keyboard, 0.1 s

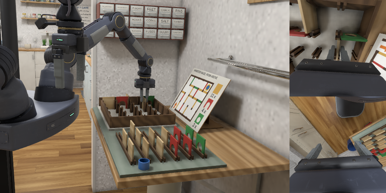R -192 140 774, 0 100 0, 22 0 98, 110. L 12 399 1645, 0 100 0, 96 0 27, 19. Base. Camera 1265, 1 22 97, 100 -4 0

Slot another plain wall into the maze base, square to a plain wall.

L> r6 z8
